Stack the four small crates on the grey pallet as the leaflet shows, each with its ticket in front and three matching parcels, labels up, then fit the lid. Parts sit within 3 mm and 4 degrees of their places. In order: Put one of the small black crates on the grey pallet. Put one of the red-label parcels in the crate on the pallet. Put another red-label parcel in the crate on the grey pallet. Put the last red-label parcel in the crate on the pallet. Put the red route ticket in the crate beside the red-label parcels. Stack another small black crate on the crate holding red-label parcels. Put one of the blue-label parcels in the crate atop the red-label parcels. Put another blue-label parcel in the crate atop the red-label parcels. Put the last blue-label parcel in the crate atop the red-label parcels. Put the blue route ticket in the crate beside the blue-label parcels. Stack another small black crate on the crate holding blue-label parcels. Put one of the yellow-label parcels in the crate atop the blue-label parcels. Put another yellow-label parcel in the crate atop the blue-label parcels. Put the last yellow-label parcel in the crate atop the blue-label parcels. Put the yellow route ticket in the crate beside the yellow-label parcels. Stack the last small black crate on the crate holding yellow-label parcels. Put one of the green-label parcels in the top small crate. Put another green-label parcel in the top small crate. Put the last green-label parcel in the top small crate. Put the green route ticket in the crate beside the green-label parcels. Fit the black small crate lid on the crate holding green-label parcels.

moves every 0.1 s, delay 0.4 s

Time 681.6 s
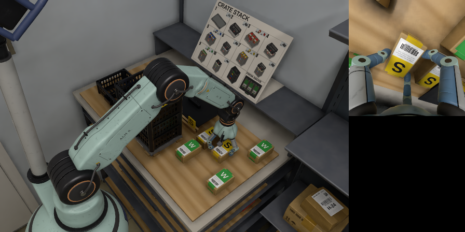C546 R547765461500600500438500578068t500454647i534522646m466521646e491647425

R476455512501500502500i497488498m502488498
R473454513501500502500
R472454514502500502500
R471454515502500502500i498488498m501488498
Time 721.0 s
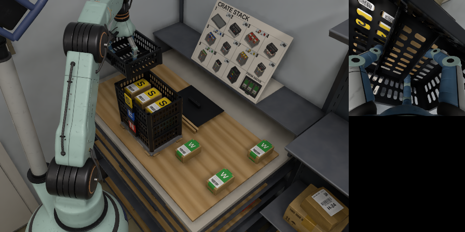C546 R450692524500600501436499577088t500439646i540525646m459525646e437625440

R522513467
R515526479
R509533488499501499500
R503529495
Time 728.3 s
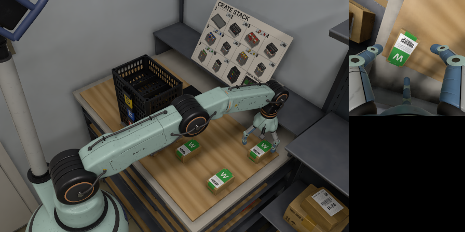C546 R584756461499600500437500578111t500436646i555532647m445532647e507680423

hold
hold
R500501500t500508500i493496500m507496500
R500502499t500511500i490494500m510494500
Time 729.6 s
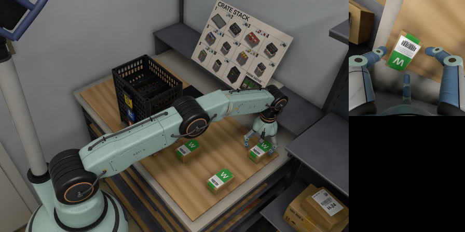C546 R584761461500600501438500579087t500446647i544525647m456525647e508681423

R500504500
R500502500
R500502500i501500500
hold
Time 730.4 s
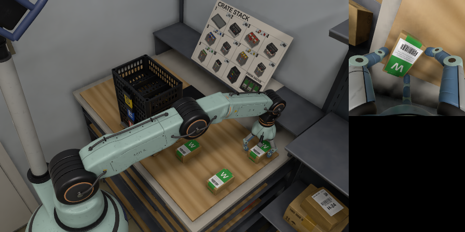C546 R584765460501600501438500579087t500448647i544526647m455526647e508682423

Rt500512500i490494500m510494500
Rt500502499i499498499m501499499
Rt500507498i494495498m506495498
Rt500512497i489491497m511491497
R500496500t500515497i487490497m513489497
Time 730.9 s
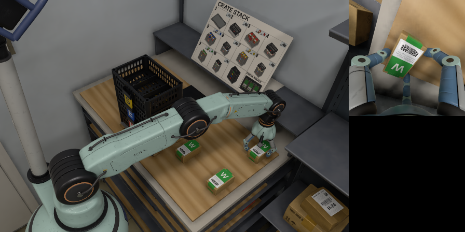C546 R584766460501600501438500579075t500454647i539523647m461523647e508682423

R500489500t500517497i488489497m512489497
R495479501i492489497m509489497
R486471502t500516497i494488497m505490498
R476463505499500499500i495487497m503490498
R467461507498500499500
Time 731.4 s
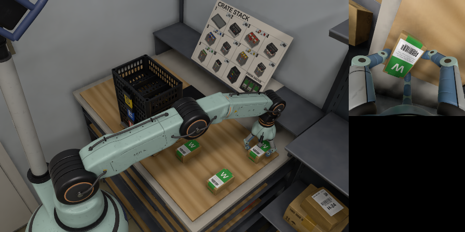C546 R584765461501600501438500579066t500455646i533522646m467522646e508682423

R462460508498500499500i496486497m502489498
R462461507498500499500
R462461507498500499500
R462461508498500499500i497486498m501489499
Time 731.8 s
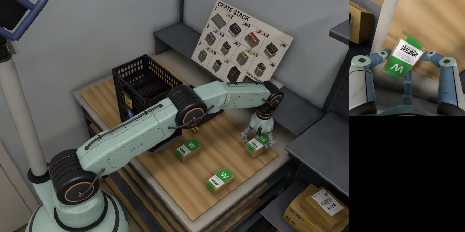C546 R579754462502600500438501579063t500455646i531522646m470521645e504667423

R461460509498500500500
R462461508498500500500
R462461508498500499500i497487498m499489499
R461461508498500499500
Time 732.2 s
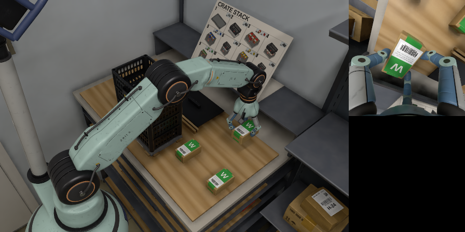C546 R563737465504600498438504578064t500454647i531521645m470520645e491644423

R460462508498500500500
R459464509498500500500
R459465509497500499500
R459464509
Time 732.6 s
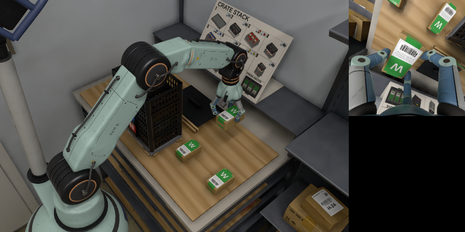C546 R546720468507600496438507578064t500453647i532520646m470519646e477629421

R459464509498500499500
R459464509498500499500
R458465509498500500500
R458466509498500500500
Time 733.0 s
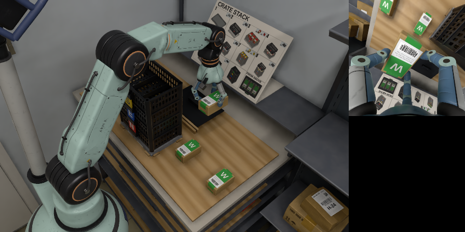C546 R529704472509599493438511578064t500453647i532520646m469519646e463619417

R458467509497500499500
R456468510497500499500
R456477510498500499500
R457489509498500499500
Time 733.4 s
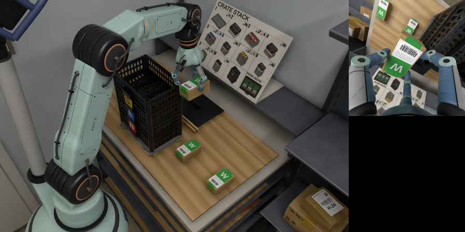C546 R511689476510599490439514578064t500453647i532520646m469519646e452613413

R463506508
R470523507498500500500
R481534505
R492541503
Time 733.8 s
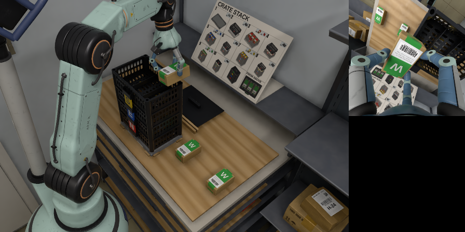C546 R492676479513598487439518577064t500453647i532520646m469519646e444610410

R498538501
R500527500
R500514500
R500505500
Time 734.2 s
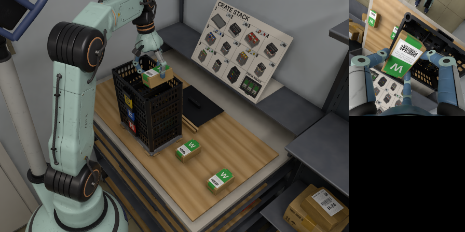C546 R479684482514598484439521577064t500453647i532520646m469519646e441610411

R500501500
hold
hold
hold
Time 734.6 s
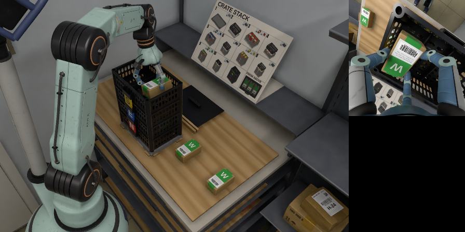C546 R478696482514598484439521577064t500453647i532520646m469519646e442611413

R501504500500499499500
R501509500499497499500
R500514500499498499500
R500516501
R500513500
R500508500
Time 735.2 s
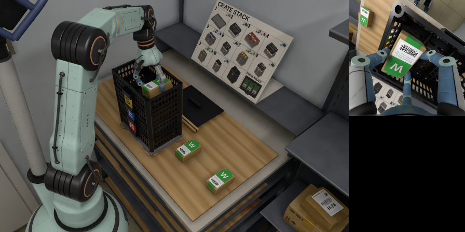C546 R479697482514598485439521576064t500453647i532520646m469519646e442611413

hold
hold
R500501500t500513498i496494499m500493499
Rt500505500i499497500m500497500
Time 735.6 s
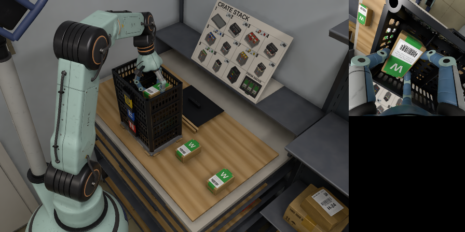C546 R479704482515598484438522575064t500453647i532520646m469519646e442611415

Rt500499500i501500500m499501500
Rt500497500i503501500m497502500
Rt500497500i504502500m496502500
hold
Rt500499500
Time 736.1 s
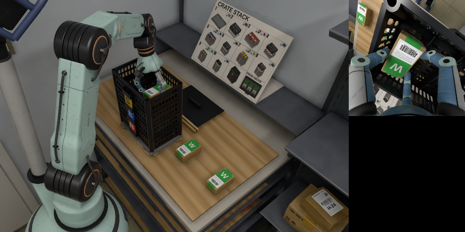C546 R479704482515598484438522575065t500452647i531521646m469519646e442612415

Ri502500500
R500499500499500499500i501500500
R501496499495501496500t500503500
R502494499491501494500t500504500
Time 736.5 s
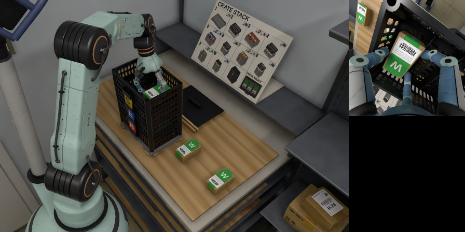C546 R479705482515598484438522575072t500449647i534522646m466521646e442612415

R502494499489502493500
R502494499490502493500i502501500m498501500
R501491499494501496500
R500486499i504502500m496502500
R500473499
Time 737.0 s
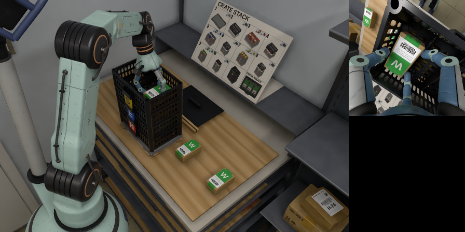C546 R479703482520595478439530574071t500451647i535522646m465521646e442613418

R501463499i503501501m497501501
R505460497501500501500i502500501m497501501
R512464493503500503500t500501500
R521474486506500505500
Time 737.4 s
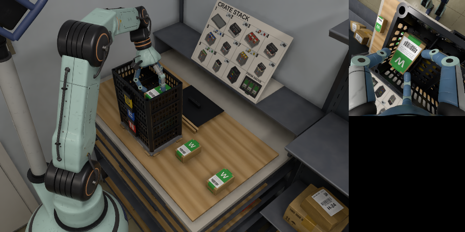C546 R480699481525592468443540572073t500452647i537523646m464522646e442614421

R530485480509500507500
R532502479510500508500
R531517480510500507500
R530529482510500507500
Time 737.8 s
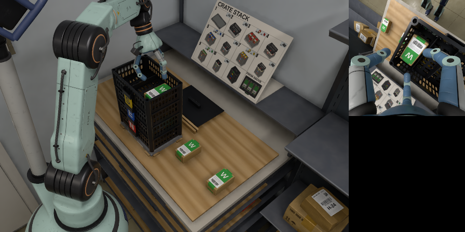C546 R482683480523593471442537572078t500452647i540524647m460524647e441612416

R529535483509500507500
R523537486507500505500
R518540489506500504500
R512544493504500502500
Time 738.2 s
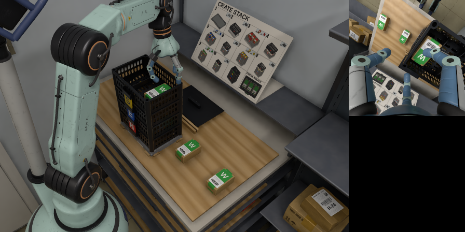C546 R495683472513598484439520576077t500453647i540524647m460524647e444609407

R508548495502500501500
R505550497502500501500
R504552497
R504551497501500500500
